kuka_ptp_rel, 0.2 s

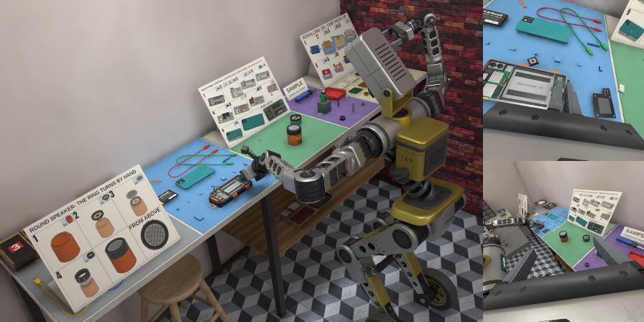R joints 65 63 11 107 -58 96 -2, 325 -287 365, 47 82 -34, 87 -50 0, 110. L joints 61 107 -70 127 -124 36 47, 424 443 48, 78 7 -62, 8 -100 -1, 6. Torso joints 260. Base. Camera -895 1369 1125, 69 -49 -53, -64 -76 -13

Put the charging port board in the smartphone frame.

L: GRIP(21.0)
